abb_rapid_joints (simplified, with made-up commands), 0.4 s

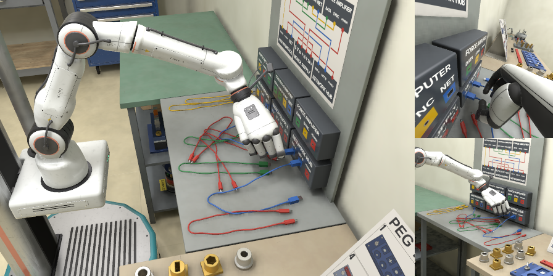R joints 4 22 91 -66 60 103, 747 -175 70, 40 -2 -92, 3 -100 4, 7, tips 25 46 155, 25 88 157, 9 61 105, -14 57 94, -30 56 84. Torso joints 320. Base. Camera 428 -953 775, 11 78 -62, 99 -16 -3
MoveAbsJ [3.8,21.9,91.4,-65.7,59.5,103.1], v10, fine, tool0;
g_MoveTo 7.5;
Set_thumb [24.6,45.9,155.1];
Set_index [25.0,87.8,157.0];
Set_middle [9.0,61.4,104.8];
Set_ring [-13.9,57.0,93.5];
Set_little [-30.3,55.9,84.5];
Set_torso [320.1];
Set_base [0.0,0.0,0.0];

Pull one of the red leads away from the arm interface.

MoveAbsJ [3.9,21.5,91.6,-65.5,59.8,102.5], v10, fine, tool0;
g_MoveTo 7.3;
Set_thumb [24.6,46.1,155.1];
Set_index [25.0,87.6,157.0];
Set_middle [8.9,61.6,105.1];
Set_ring [-13.9,57.0,93.4];
Set_little [-30.0,56.0,84.4];
Set_base [0.1,0.0,0.0];
